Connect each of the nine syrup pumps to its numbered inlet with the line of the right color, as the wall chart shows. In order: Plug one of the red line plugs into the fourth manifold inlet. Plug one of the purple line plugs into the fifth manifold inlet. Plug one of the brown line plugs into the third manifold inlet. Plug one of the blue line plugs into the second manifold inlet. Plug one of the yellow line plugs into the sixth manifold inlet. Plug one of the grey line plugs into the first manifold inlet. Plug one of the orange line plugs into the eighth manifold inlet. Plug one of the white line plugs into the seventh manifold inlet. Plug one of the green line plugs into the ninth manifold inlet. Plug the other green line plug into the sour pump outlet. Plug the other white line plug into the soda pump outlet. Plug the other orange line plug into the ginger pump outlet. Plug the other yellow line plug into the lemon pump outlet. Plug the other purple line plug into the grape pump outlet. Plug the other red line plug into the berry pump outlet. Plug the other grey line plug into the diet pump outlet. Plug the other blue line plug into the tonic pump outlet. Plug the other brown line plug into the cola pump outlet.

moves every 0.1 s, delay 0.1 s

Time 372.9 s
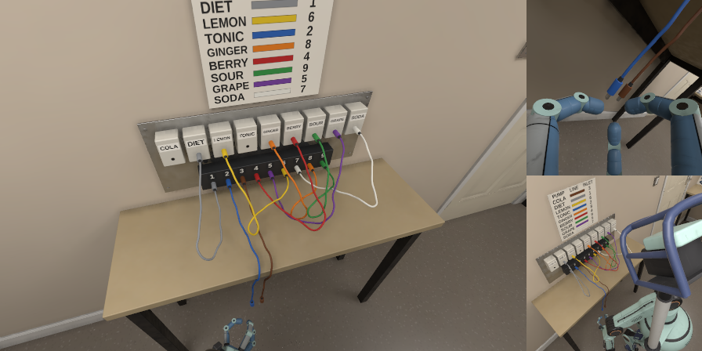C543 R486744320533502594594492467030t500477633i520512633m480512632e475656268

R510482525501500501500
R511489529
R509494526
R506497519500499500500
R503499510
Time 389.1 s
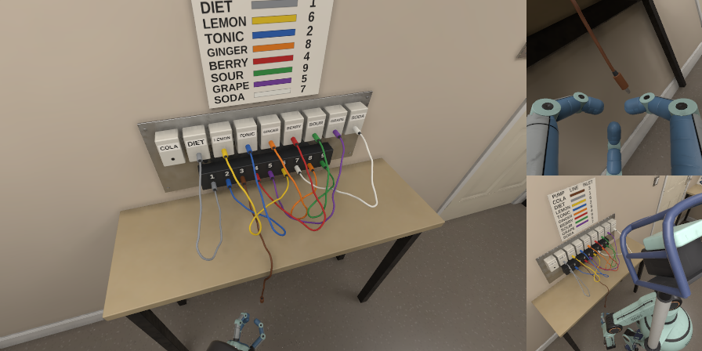C543 R490746323532502595541590484030t500477633i520511633m480511633e477658271

R516481519499501499500
R516485525
R514491528
R510496524
R507498518
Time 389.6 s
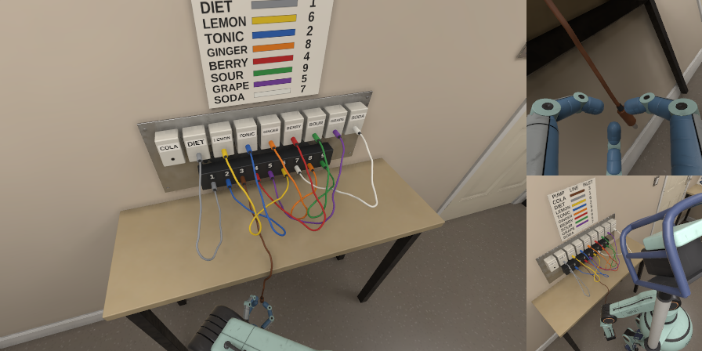C543 R497739336533502594542589483030t500477633i520511633m480511633e478651285

R504500510
hold
hold
hold
R499500499t500505500i495498500m505498500
R499500498
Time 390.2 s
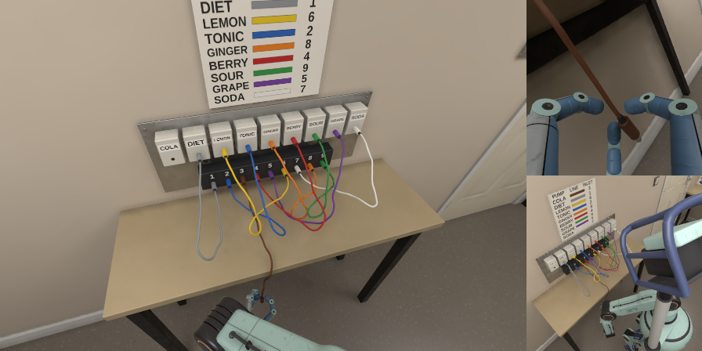C543 R498739338533502594542589483028t500478633i519511633m481511633e480651287

Ri495497500m505497500
Rt500504500i496497500m505497500
Ri496497500m504497500
Rt500504500i495497500m505497500
Rt500504500i500500499m500500499
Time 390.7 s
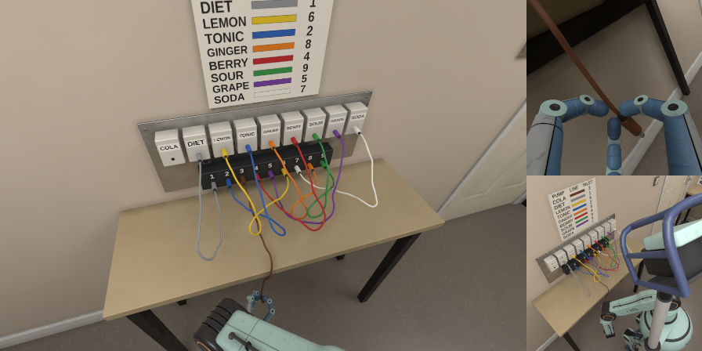C543 R498739338533502594542589483014t500484633i513507634m488506633e479651287

Rt500504500
Rt500505500
Rt500505500
Rt500505500
Rt500505500
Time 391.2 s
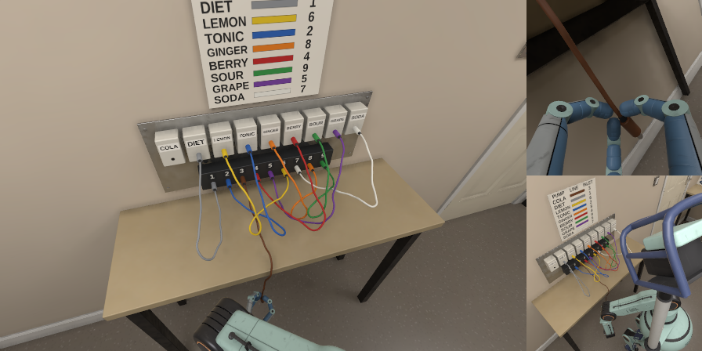C543 R498739338533502594542589483011t500491633i514508633m487507632e479651287

Rt500505499
R500499500t500506499
R499496498t500506499
R498492496t500501499m501500500
R497486493t500508493i489492492m511494493
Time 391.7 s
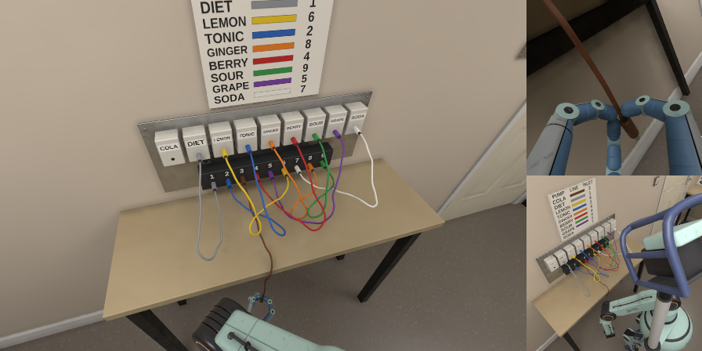C543 R498737337533502594542589483008t500497633i514510633m487507632e478649286

R497483491t500513488i481488485m518490486
R498488493t500510492i486490490m513493491
Rt500508494i489491492m509495494
Rt500508494i489491492m510495493
Rt500509493i488491491m510494492
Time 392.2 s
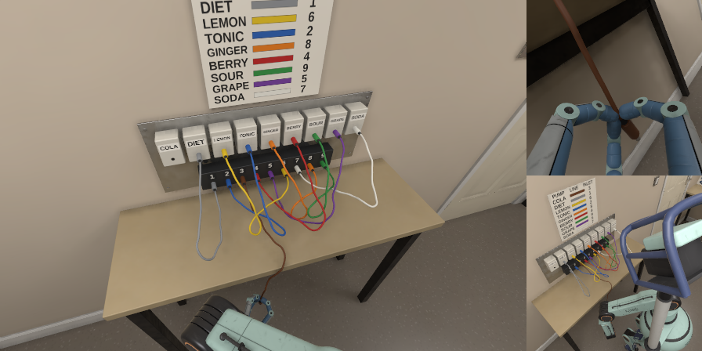C543 R497733334533502594542589483002t500498631i511509631m491505630e475644286

Rm511494492
Rt500510492i487490490m511494491
Ri486490490m512494491
Rt500511492i486489489m512493490
R499499498499499499500i485489488m513493489
R494494487496499499500t500512491
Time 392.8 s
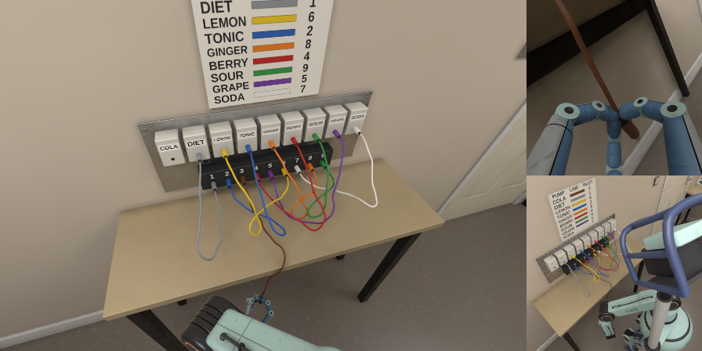C543 R497733334533502594542589483002t500498631i511509631m491505630e475644285

R489487475493499499500i484488487m514492488
R487475468487499499500t500513490i483488486m515491487
R489463467482499499500t500515487i481486483m517490484
R498453472479499501500t500516486i479485481m519489482
R507448478478501504500t500518484i477484478m521488479
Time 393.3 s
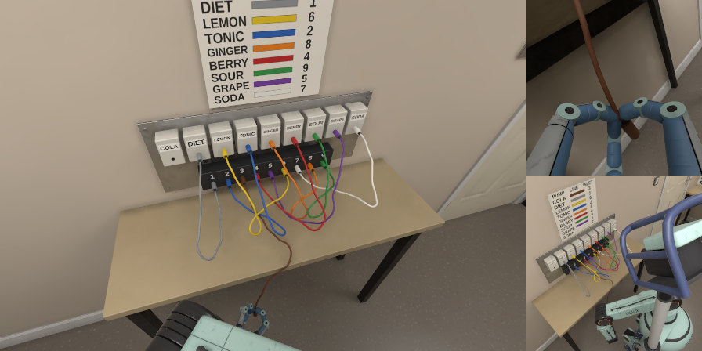C543 R491720320530523593544583465001t500499631i511509631m492505630e462615276

R513445485481508508500
R514443490485515512500
R512443492488521517500
R509445493490525520500
R505450494492526522500
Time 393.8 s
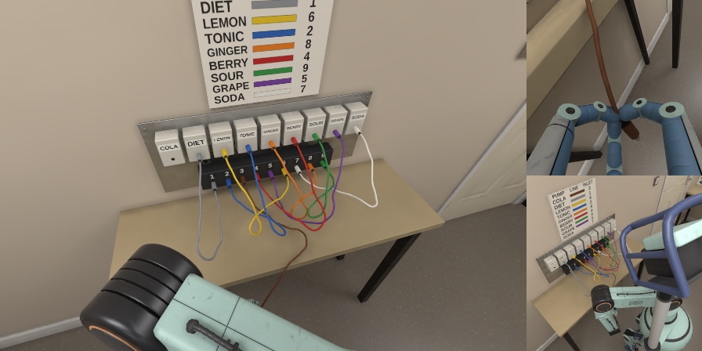C543 R497691312537557573513575435000t500500631i510509631m491505630e472565279

R501456495494526524500
R496459496495527525500
R492460497496526525500
R489460499497526525500
R487462502499526524500
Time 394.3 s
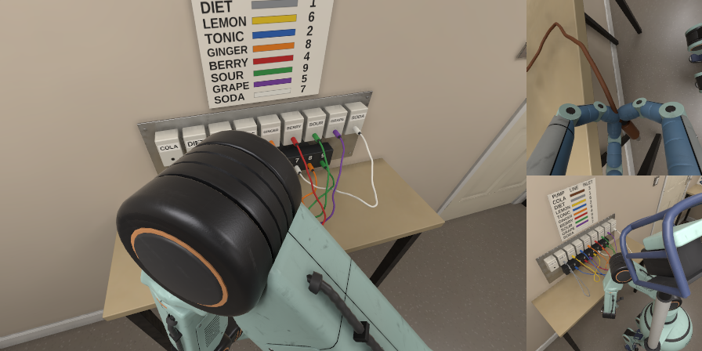C543 R495668309534580549450560437000t500500631i510508631m492505630e500532277

R483461507500527524500
R481461511501528523500
R480461516501529520500t500515486i479485480m520488481
R478460519501530519500t500512490i483488485m516490486
R476459521500530517500t500509493i487490490m512493491
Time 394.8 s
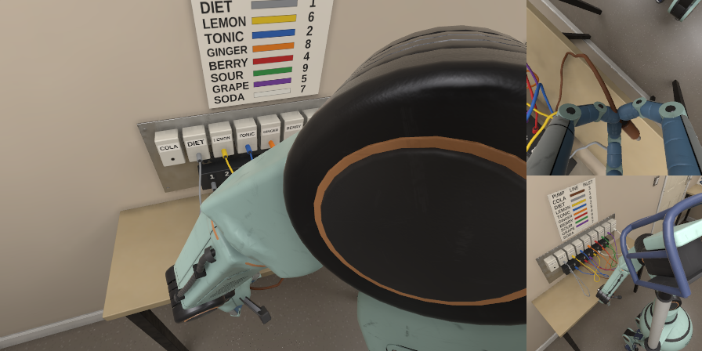C543 R485647314519591536407528478000t500500631i510508631m492505630e522519271

R476459521499531515500
R473458522497531514500t500511491i484489487m515492488
R470458522495530514500t500513489i482488484m517490485
R467461524494527515500t500515487i480487481m519489482
R463466527494524514500t500516485i478485478m521488479
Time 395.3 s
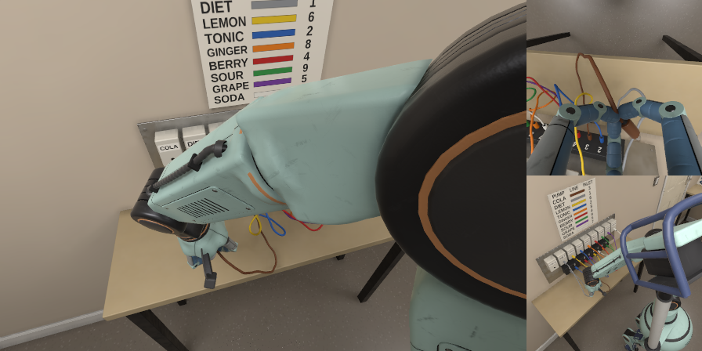C543 R469624326509597523406501533000t500500631i511508632m491505631e526518272

R462477533496519511500t500517484i477485477m522487478
R462488539498514509500
R464499545500510507500t500517485
R467506548501508505500
R472510551501507503500
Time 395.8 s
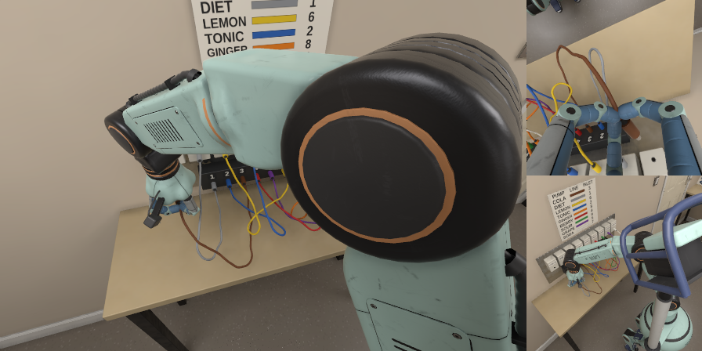C543 R449616347497599516421488560000t500500631i510508631m492505630e513528285

R478512552501507502500
R485512544501506502500
R492509532501505501500
R497505517501502501500
Rt500516486i478486479m520488480
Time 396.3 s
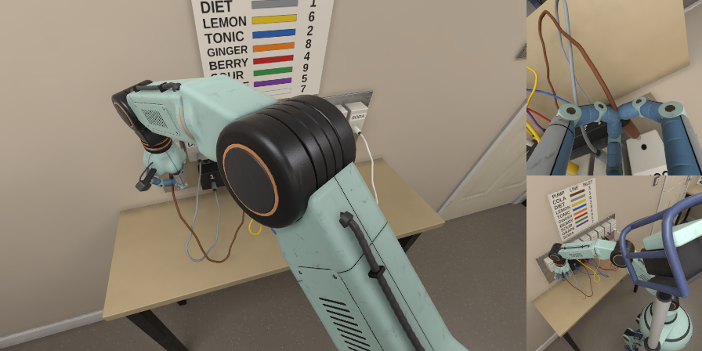C543 R441621368496599516429486569000t500500631i510508631m492505630e503542298

Rt500512490i482488485m517490486
Rt500509494i487491490m512493491
Rt500508495i488492492m510494493
Rt500508494i488492491
R499500501500501500500m511494492
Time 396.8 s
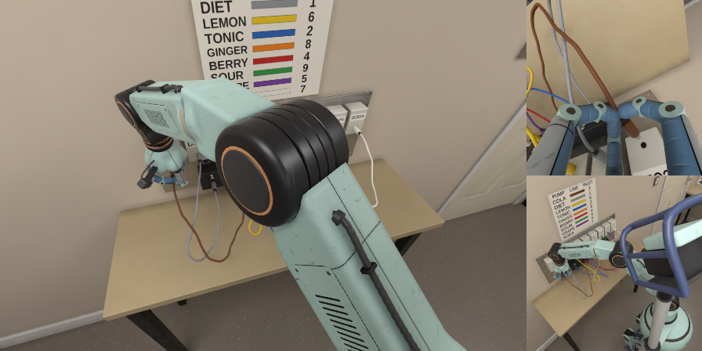C543 R440621369496598517428485568000t500499632i511507633m491505631e504542298

R497500507501504501500t500509493
R494501512501506502500
R495501513
R497501511
R498501509
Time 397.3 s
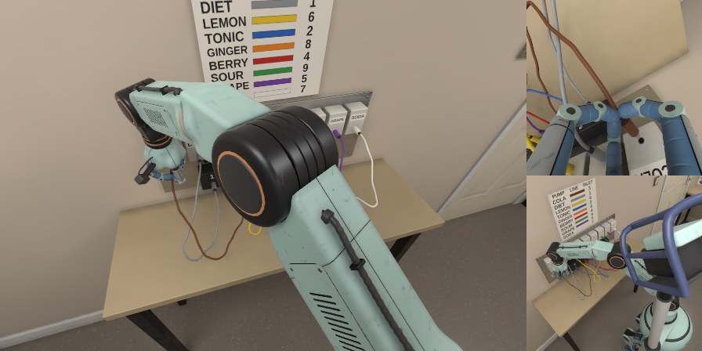C543 R439621374495598518433483572000t500499632i511507633m491505631e501547301

R499502507
R499502506
R499501505
R499500505t500510492i486491489m512493490
R499499506501500500500t500512490i483490486m515492488
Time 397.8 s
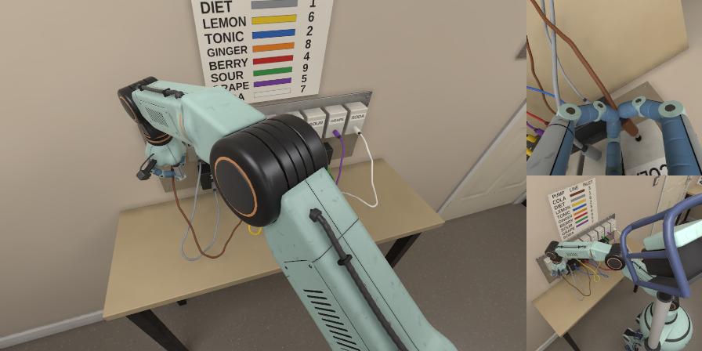C543 R438622377495598518433483572000t500499632i511507633m491504631e500549303

R498498506504500501500t500514488i481489483m517491485
R498498506505500502500t500516486i479488481m519491483
R499498506504500501500t500518485i477487478m520490480
R499500506t500519484i476486476m521490478
R498501506
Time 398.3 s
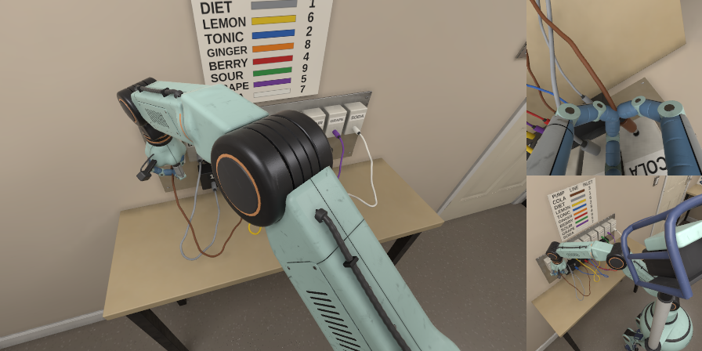C543 R438621378494597523433479571000t500499631i511506632m493502631e501547301

hold
R499501505
R500501500
R501500494
R503500490499500499500
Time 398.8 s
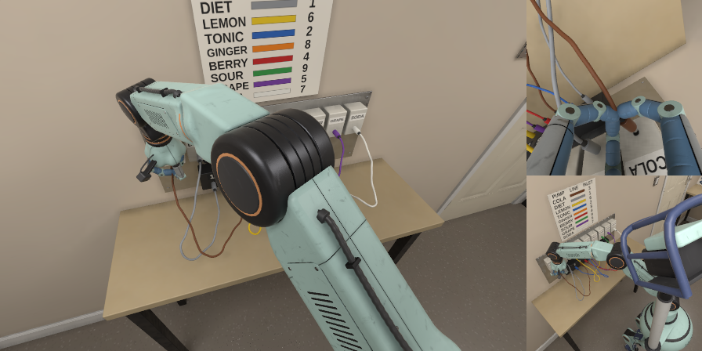C543 R438621377494597524433478571000t500500631i511507632m493502631e502545300

R504500488498500499500t500518484i476485476m521489477
R504502484496500499500t500515488i479487482m518491483
R505503483495501499500t500512491i484489487m514494488
R504502490t500509494i487491491m511496492
hold
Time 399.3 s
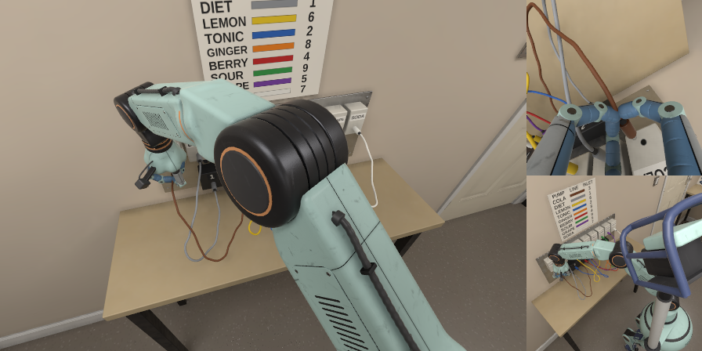C543 R440622369495598519433483572000t500501632i511508633m492502632e504541297

hold
hold
hold
R497498507500492499500
R494497514501486498500
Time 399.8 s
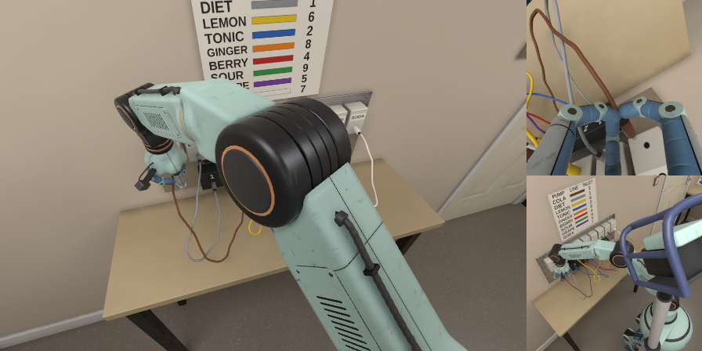C543 R440622369495598518432483571000t500501632i511508633m492502632e503542298

R494499515501490499500t500510492i485489488m513495490
R497500512t500509493i486490489m512496491
R499501509
R499501508
R499502506
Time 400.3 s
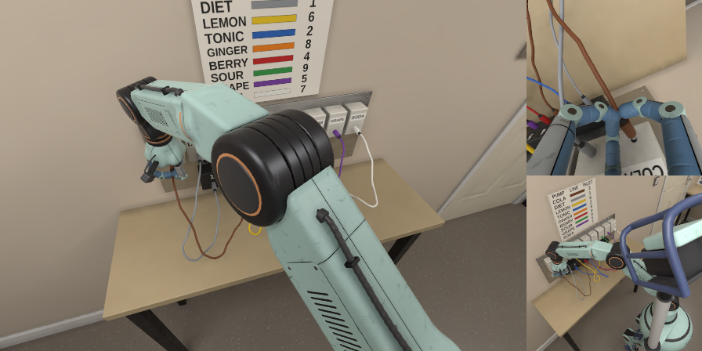C543 R438621376494598519423484562000t500501632i511508633m492502632e501548302

R500501505
R499500504
R498499504501500500500t500510492i485489488m512495489
R498498504503500501500t500512490i483488486m515494487
R498497504505500502500t500514488i480487483m517493484
